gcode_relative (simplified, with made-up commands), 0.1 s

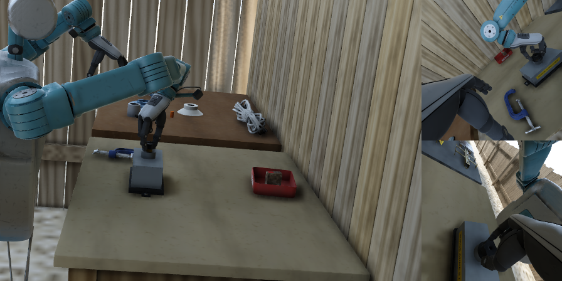R 460 -50 993, 0 -1 -100, -89 -45 0, 20, tips 10 22 124, 17 68 126, 7 45 62. L 419 209 1114, 0 0 -100, -93 36 0, 96, tips 15 13 123, 21 -105 124, 4 -106 126. Camera -270 -1765 1511, 46 85 -25, 89 -44 11

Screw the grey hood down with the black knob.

T1 G91 G1 X0.0 Y0.0 Z0.0 A0.0 B0.0 C0.0 S23.0
T1 M100 (thumb) 0.0 -1.5 1.0
T1 M100 (index) 0.0 1.4 0.7
